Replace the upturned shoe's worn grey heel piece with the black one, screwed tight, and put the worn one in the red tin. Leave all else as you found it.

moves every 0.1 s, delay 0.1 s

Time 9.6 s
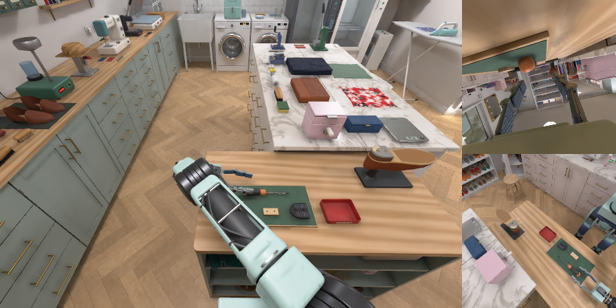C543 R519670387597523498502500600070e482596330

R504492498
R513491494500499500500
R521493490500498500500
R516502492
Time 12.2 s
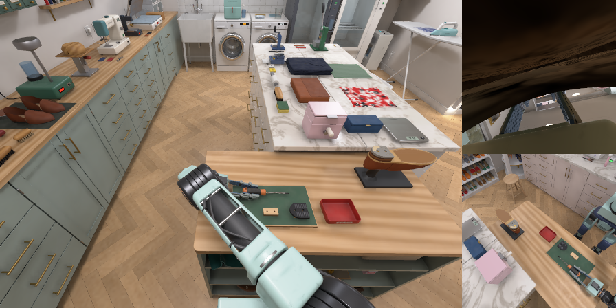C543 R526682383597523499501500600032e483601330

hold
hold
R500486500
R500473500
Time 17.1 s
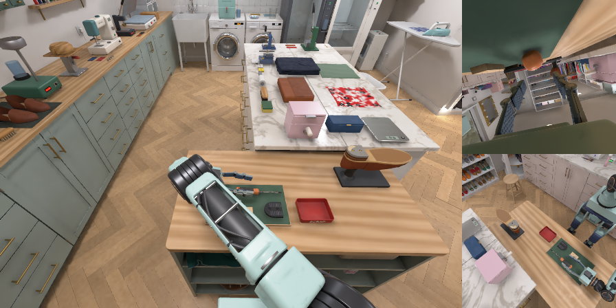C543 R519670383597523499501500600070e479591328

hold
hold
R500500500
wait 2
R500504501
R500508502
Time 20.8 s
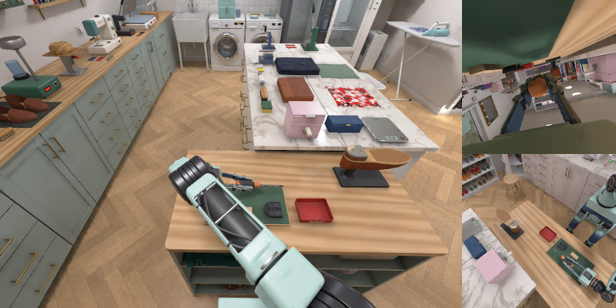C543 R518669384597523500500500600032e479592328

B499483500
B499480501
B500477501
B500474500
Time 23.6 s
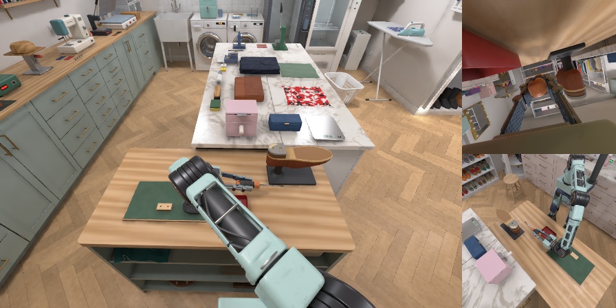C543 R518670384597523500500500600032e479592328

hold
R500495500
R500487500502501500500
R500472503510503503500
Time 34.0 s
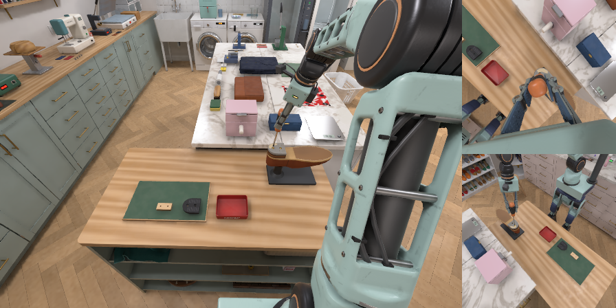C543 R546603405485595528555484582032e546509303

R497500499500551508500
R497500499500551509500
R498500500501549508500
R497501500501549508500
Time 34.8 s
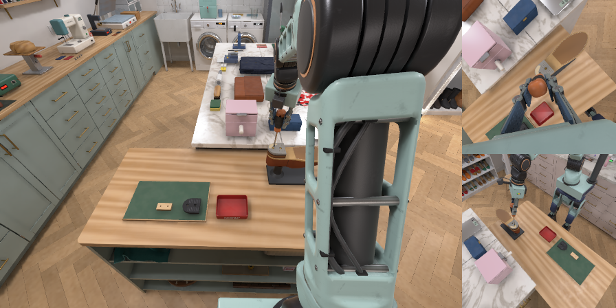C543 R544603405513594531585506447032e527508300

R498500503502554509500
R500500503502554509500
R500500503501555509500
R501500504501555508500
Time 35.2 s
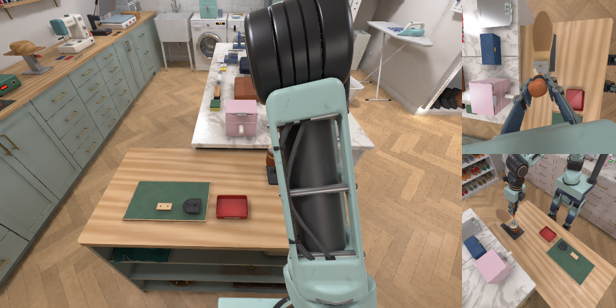C543 R543603406522596517517514402032e517515309

R502501504501555508500
R502501502501551508500
R502500501502541507500
R501500501502529505500
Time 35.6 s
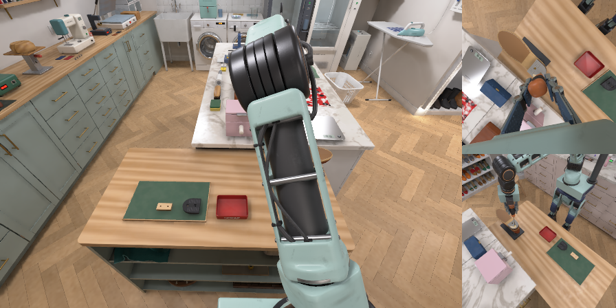C543 R544603407517599501438511422032e515526321

R501499500501516503500
R501500501500505501500
R500500500
hold
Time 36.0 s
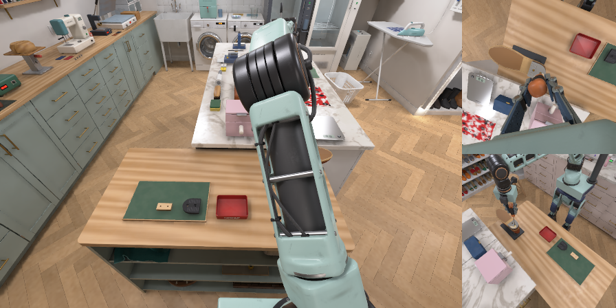C543 R544603408512599498419509442032e517528323

R500500500
R500505500
R500510499501500500500
R500508499
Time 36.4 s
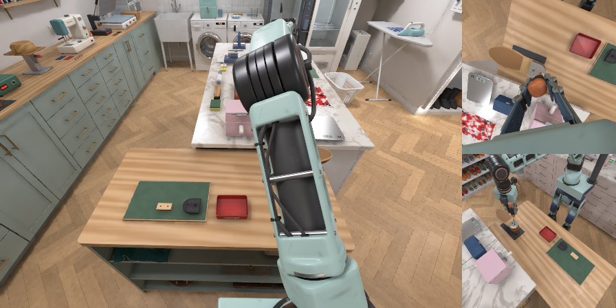C543 R544604408512599498419509442032e517528324

R500504500500498500500
R499504501499490498500
R499504501499479496500
R499505500499463494500
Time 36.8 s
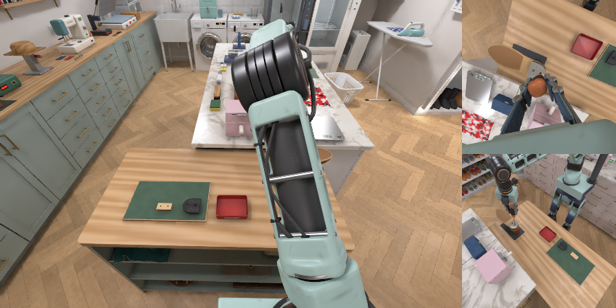C543 R544605408513599500423510437032e516527322

R499505499499450492500
R500505498499443491500
R500505498498441491500
R501505499497440491500
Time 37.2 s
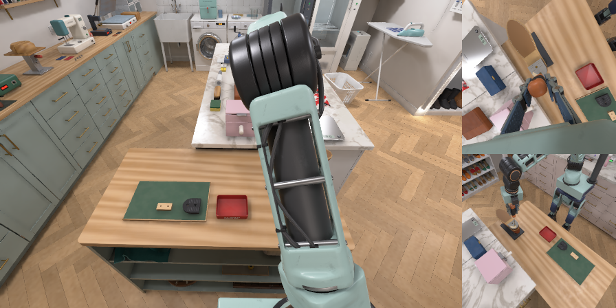C543 R544605407521597511480516403032e516519314

R501505499497441491500
R501505498498441491500
R501505498498440490500
R501505499497442490500
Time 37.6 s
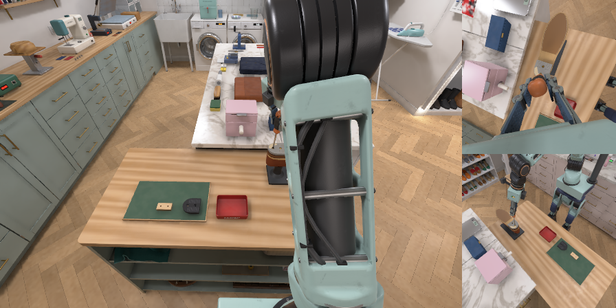C543 R544605406517594528564511424032e523510304

R502505500497445491500
R502505500497446491500
R502505500497446491500
R502504501497444490500
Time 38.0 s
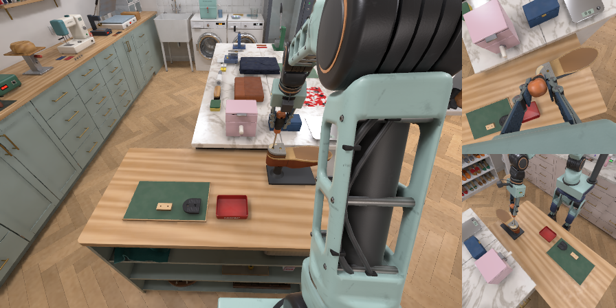C543 R544605406502593536600499497032e535507300

R502504501498444490500
R502504501499443490500
R502504502499441489500
R502503503498442490500
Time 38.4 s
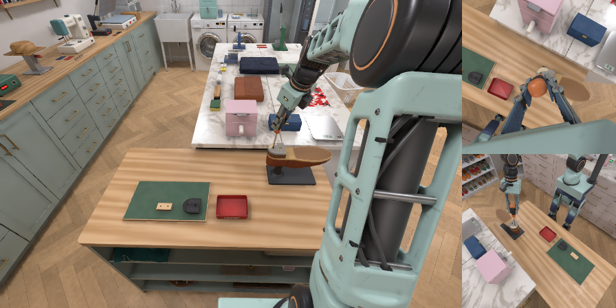C543 R545605406487595529567487573032e545509303

R501503504499441490500
R501503503499440490500e511518523
R500504503500443491500
R500504503500449492500
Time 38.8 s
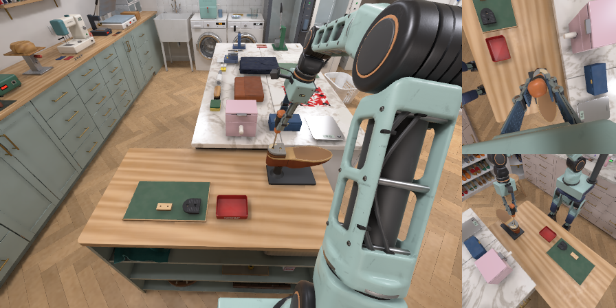C543 R545605407482598512485485598032e552517313

R500504502500460494500
R500504502500477497500
R500504501500492499500
hold
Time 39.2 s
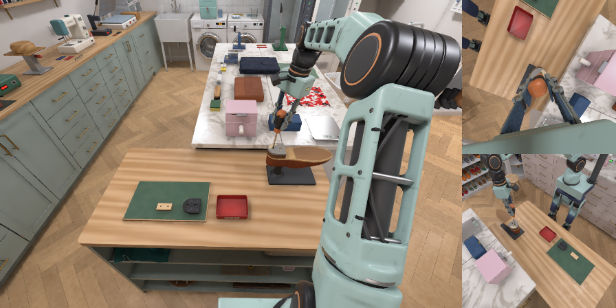C543 R546605408487599503433489574032e554522319

hold
R500497501
R500491501500501500500
R500491500501508501500
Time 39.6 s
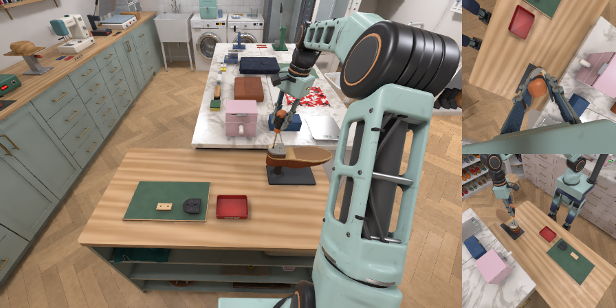C543 R545605407487599502432489573032e553522319

R501496499501518503500
R502500498501533506500
R501501498501546508500
R501500496501552508500
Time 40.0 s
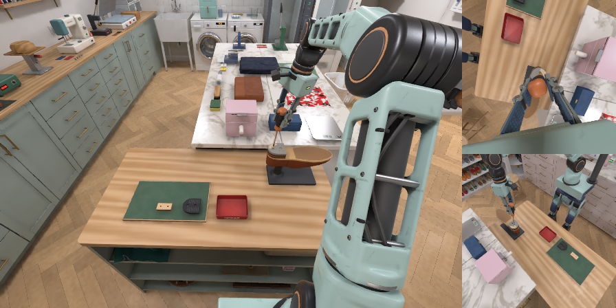C543 R546603407484598508456486589032e553519315

R500499496501553508500
R499500497501553509500
R499500498501554509500
R499500498501554508500
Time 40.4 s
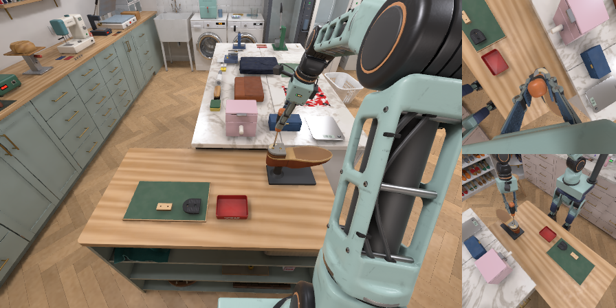C543 R546603406483596523535484592032e549511305

R498500498500554508500
R497501498501552509500
R497501499501550508500
R498500500501550508500
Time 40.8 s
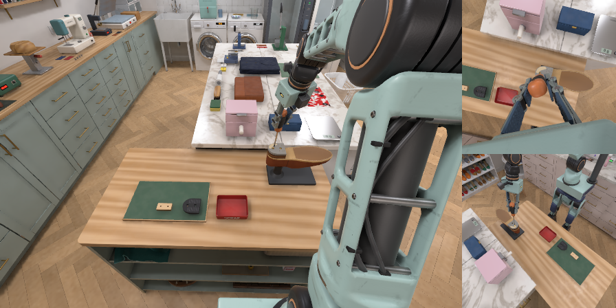C543 R545603405495594534592492537032e540507299

R497500500501550508500
R497501501501551509500
R497500502501553509500
R498500502501553508500
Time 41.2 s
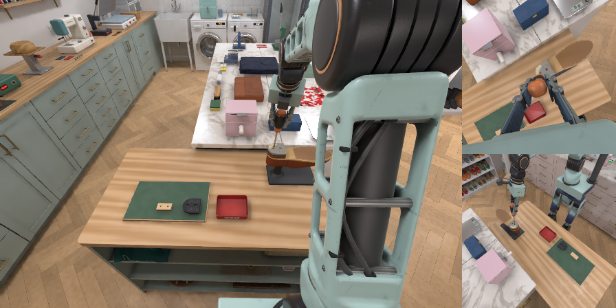C543 R544603405509594533593504463032e531507299

R498500502501554509500e474514517
R499500503501554509500
R499500503501554508500
R500500503501554508500
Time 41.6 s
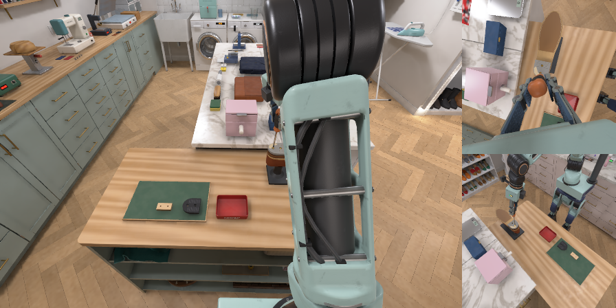C543 R543603406519596521536513407032e521513307

R501500503502554509500
R502500503502553509500
R502500502501552508500
R502500502501543506500
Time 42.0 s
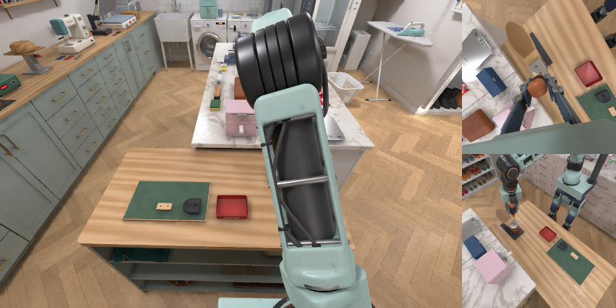C543 R543603407518598506456514411032e517522317

R502501501501530504500
R501500500501516503500
hold
R500499500500500500500
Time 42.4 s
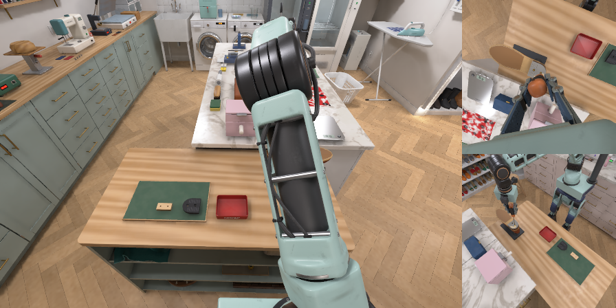C543 R544603408512599499419510442032e517527322

hold
R499501500
R500505500
R500509499
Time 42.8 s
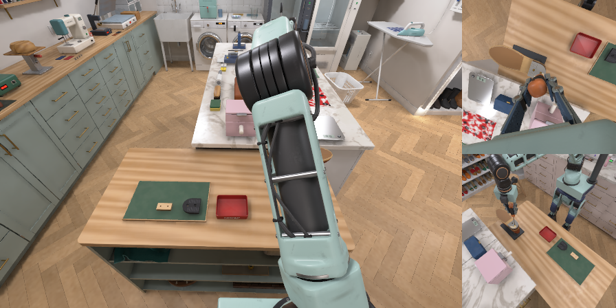C543 R544603408512599499419510442032e517527322

R500507499
R499505500500499499500
R499505501499490498500
R500505501499479497500
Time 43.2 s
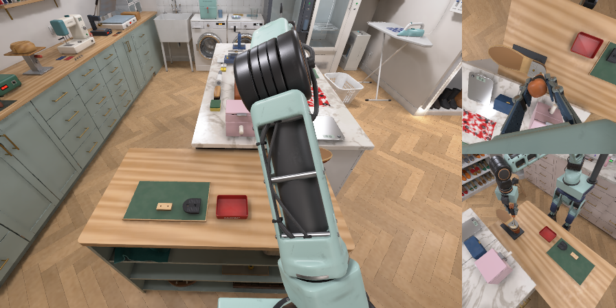C543 R544605408513599500419511442032e517527322

R500505499499463494500
R499506499499450492500
R499506499498443491500
R500506499498442491500
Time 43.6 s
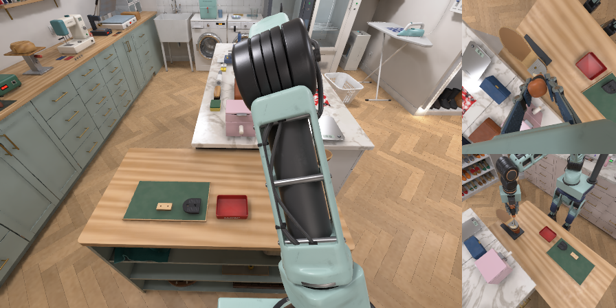C543 R544605407520598508460516410032e516521317

R501506498498441491500
R502506498498441491500
R502506499497441490500
R502506499497441490500
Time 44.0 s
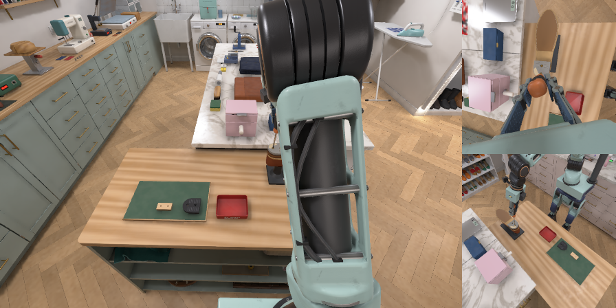C543 R543605406519595525545514412032e522512306

R502506499497443491500
R502505500497444491500
R502505500498446490500
R502505500498447490500
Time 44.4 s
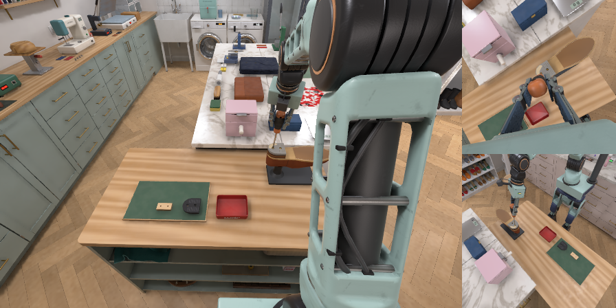C543 R544605406505594535598503479031e533507300

R502505501498446490500
R503505501498444490500
R503504502498442490500
R502504502498443490500
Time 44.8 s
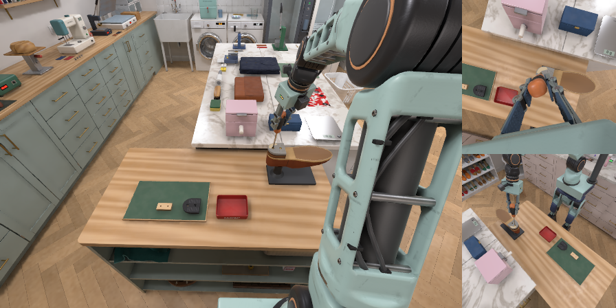C543 R545605406490594531581490557031e544508302

R501504503499443490500
R501504503500441490500
R501504503499440490500
R501504503499442491500
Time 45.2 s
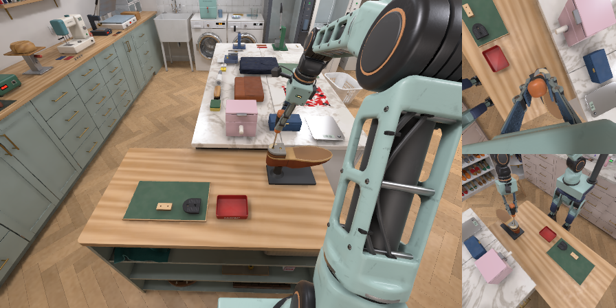C543 R545604407482597516507485599032e552515310

R500504503500451493500
R500504502500462495500
R500504502500478497500
R500505501
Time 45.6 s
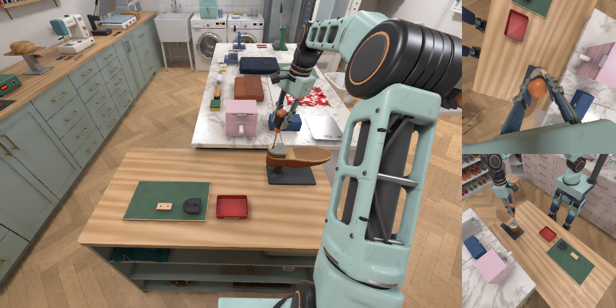C543 R545604408486599503437489577031e555522319

R500505500501498500500
hold
hold
R500497502
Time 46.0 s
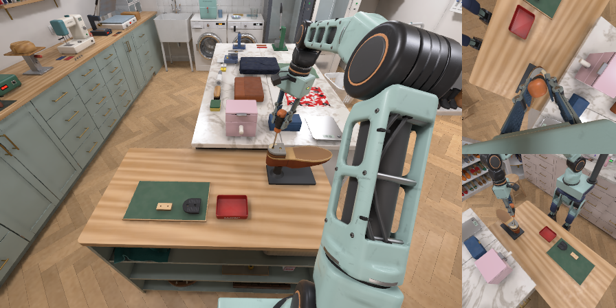C543 R546604407487599503432489573031e555522319

R500491501500501500500
R500491500500509501500
R500496499501519503500
R501500499501533506500
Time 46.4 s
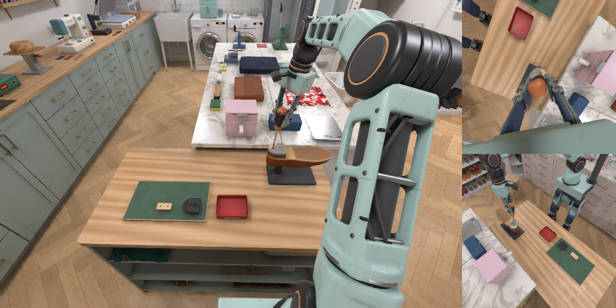C543 R546602407487599503436489576031e555522318

R502501497501545507500
R501500497501551508500
R500500497501554509500
R499500497501554509500
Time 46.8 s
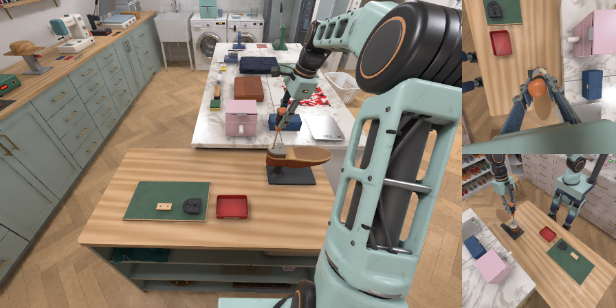C543 R546602407482597515494484599031e553515310

R499500497501554508500
R498500497501554508500
R498500498501554509500
R498500499501553509500
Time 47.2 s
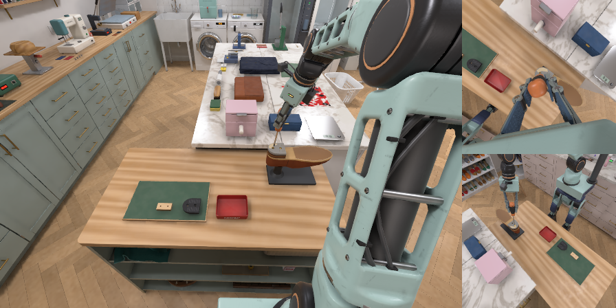C543 R545602405488595529570487571031e546509301

R498500499500551508500
R497500500500550508500
R497501500501550508500
R498501500501549508500
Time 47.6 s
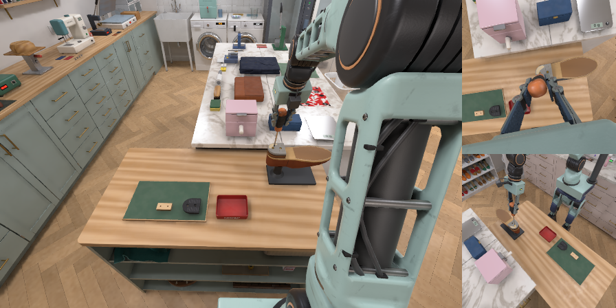C543 R544603405502594534600498500031e537507298

R498500501501551508500
R498500502501554509500e474509513
R497500503501554509500
R498500503502553508500
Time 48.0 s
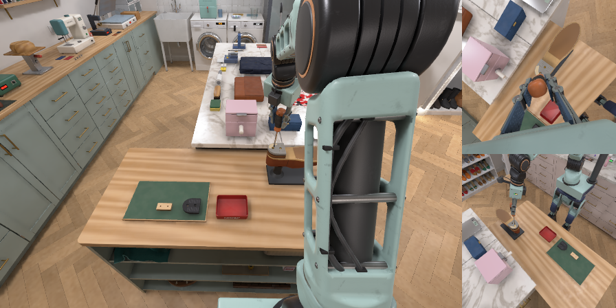C543 R544603405515595528571509430031e527509302

R500500503502554508500
R500500503502555509500
R500500503501555509500
R501500503501553509500
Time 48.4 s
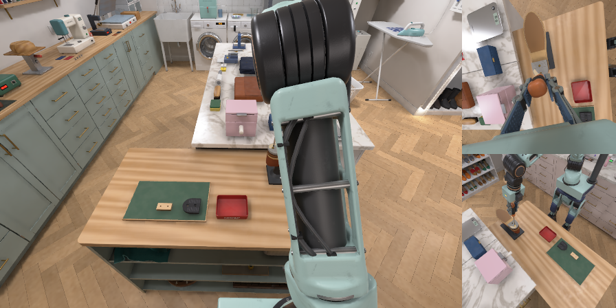C543 R543603407521597514495516401031e519516311

R502500503501552508500
R502501502501542506500
R502501501501530505500
R501500500501516503500
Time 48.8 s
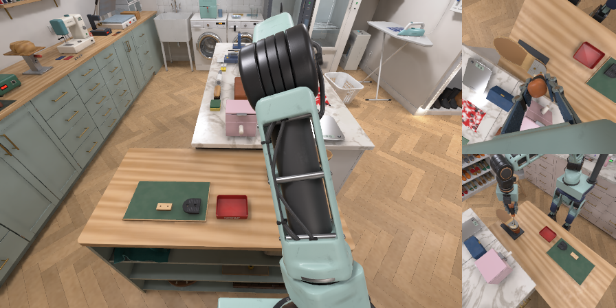C543 R544603408515599501428511431031e518525321

hold
hold
R500505499
R500509499
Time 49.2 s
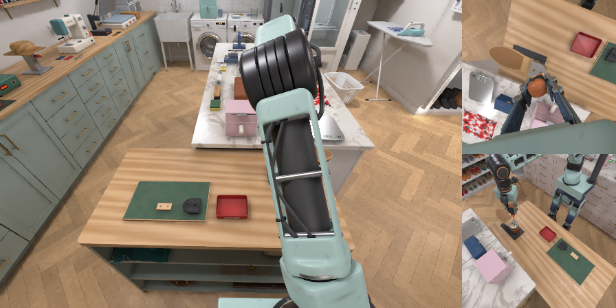C543 R544603408512599500419510443031e519526322

R500507499
R500505500500498499500
R499505501499490498500
R499505501499479496500
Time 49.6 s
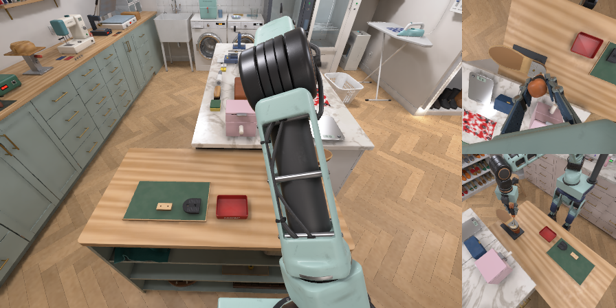C543 R544604408513599500420511442031e518526322

R499505500499463494500
R500505499499449492500
R500506499498443491500
R500506499498442491500
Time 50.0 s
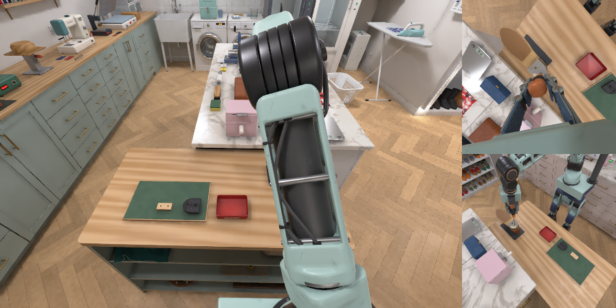C543 R544604407520598508460516410031e518520316

R501506499498442491500
R501506499498441491500
R501506499498441491500
R501506499497441490500
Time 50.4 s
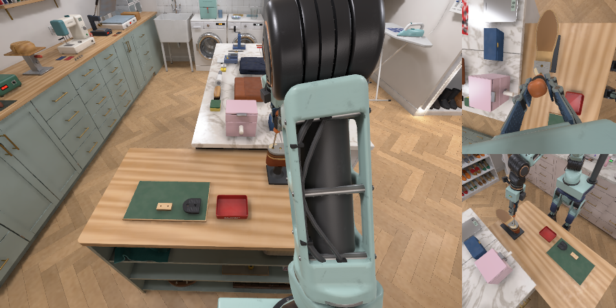C543 R544605406519595525546514412031e524511306

R502505500497443490500
R502505500497445491500
R502505500498445491500
R502505500498446491500
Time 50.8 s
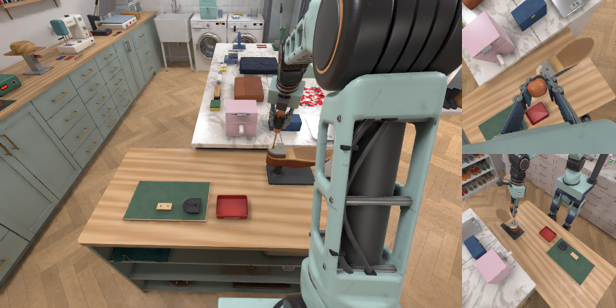C543 R544604406505594535598503478031e534507300

R502505501498444490500
R502505501498443490500
R502505501498443490500
R502504502499441489500
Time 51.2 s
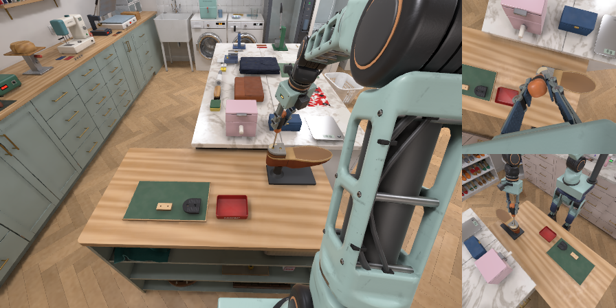C543 R545604406490594531582490556031e545508302

R501504503499441490500
R501504503499440490500
R500504503499440490500
R500504503499443491500
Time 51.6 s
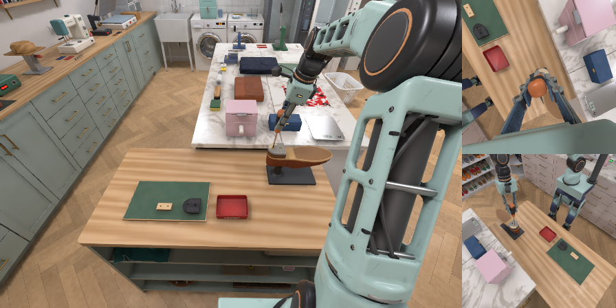C543 R545604406482597516507485599031e553515310

R500504503499450492500
R500504502500460494500
R500505501500477497500
hold
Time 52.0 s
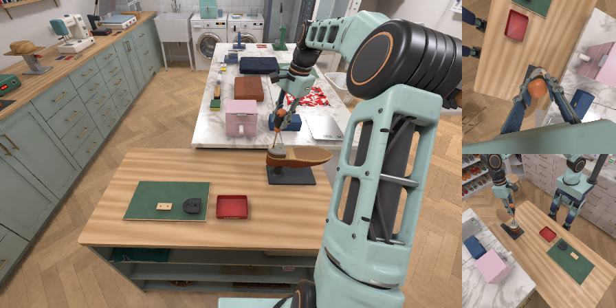C543 R545604407487599503437489577031e556522318

R500505501500498500500
hold
R500503501
R500497501
